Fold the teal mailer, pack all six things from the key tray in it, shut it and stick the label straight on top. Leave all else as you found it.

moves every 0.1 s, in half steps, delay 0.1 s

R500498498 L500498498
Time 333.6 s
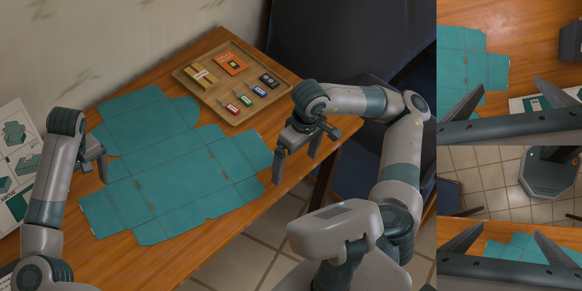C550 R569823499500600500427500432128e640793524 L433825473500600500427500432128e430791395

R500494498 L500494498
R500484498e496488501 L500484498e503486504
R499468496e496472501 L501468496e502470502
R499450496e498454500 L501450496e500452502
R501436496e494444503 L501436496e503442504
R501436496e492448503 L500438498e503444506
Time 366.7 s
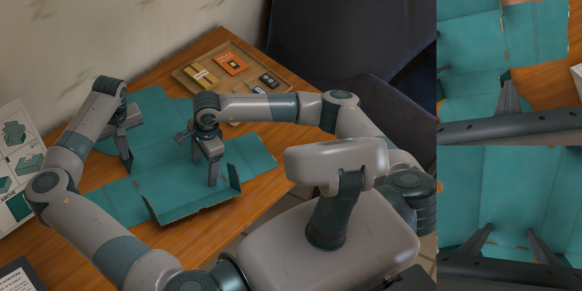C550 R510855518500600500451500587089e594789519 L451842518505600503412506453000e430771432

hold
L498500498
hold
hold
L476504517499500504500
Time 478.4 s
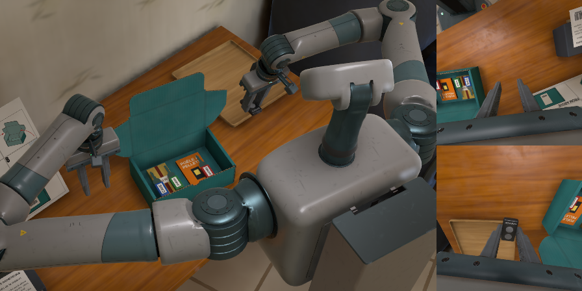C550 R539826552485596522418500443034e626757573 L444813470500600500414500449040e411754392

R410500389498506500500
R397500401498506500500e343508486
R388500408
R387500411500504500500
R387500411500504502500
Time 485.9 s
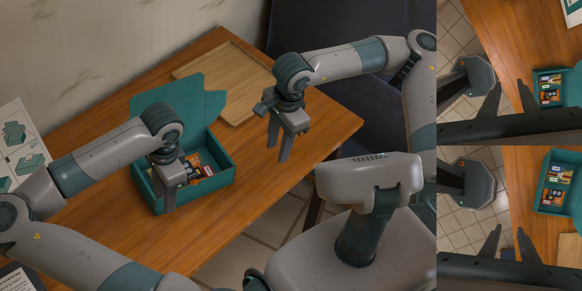C550 R554795489500600499449500586039e632740521 L487796450500600500449500586040e422745399

R433490602 L440490607
R429492611 L433490616
R427490613500500500500 L434490618500500500500
R429490611 L433488616500500500500
R429488611 L435488616
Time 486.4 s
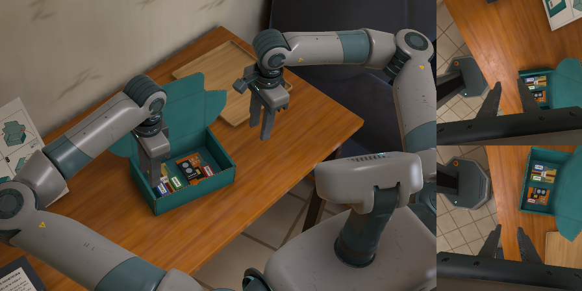C550 R540794510500600498449502586039e622740521 L475794471501600499449501586040e426742406

R429488611502502500500 L435488616e539490561
R429488613 L435488616e543486563
R429490613 L434488618
R429494613 L436492618502502502500
R430504607 L439502611
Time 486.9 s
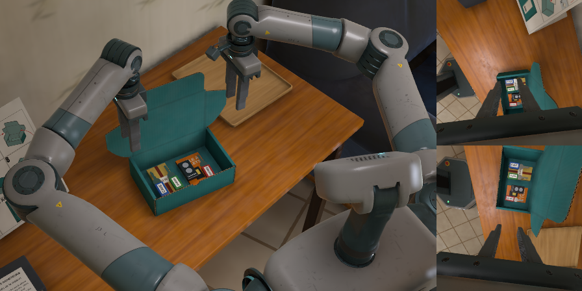C550 R525792533501600497450503586039e605739520 L461792496501600498449502586040e435739419

R445536584 L452538587
R465570555 L468572557502500502500
R483584527 L484586529
R495576511 L493576511e508540511
R498546500 L500548502
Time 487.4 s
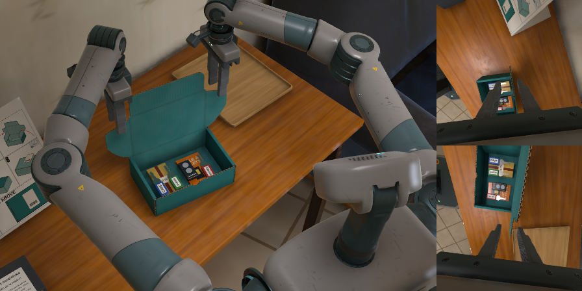C550 R516803547501600498450502586039e595744518 L453802510501600498450502586040e441745427

hold
R502504498500500500500
R502500498
hold
hold
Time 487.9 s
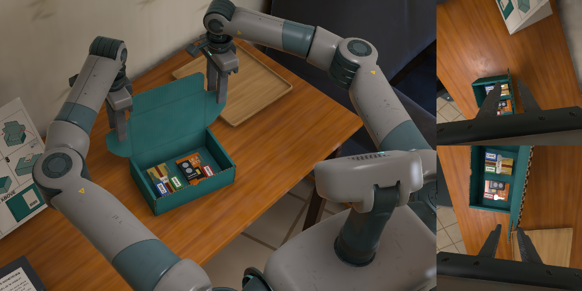C550 R516807547501600498450502586039e595746518 L453807511501600499450501586040e441747427

R502498498500500500460 L502498498500500500460
hold
hold
hold
hold
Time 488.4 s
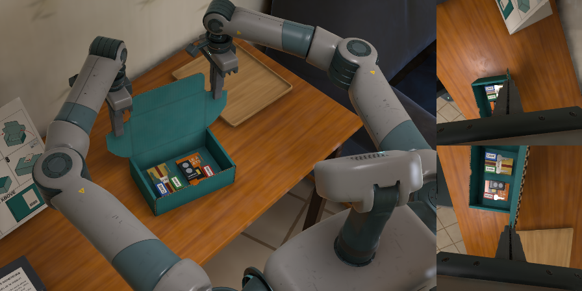C550 R516807548501600498450502586001e595746518 L453807511501600499449501586002e441747427

hold
R503498494500514500500 L505498493500486500500
R506498485500540500500 L509498489500460500500
R507498479500564500500 L514498482498436500500
R507498475500578498500 L518498481498422500500
R504498473500582498500 L522498483498418500500e498502500
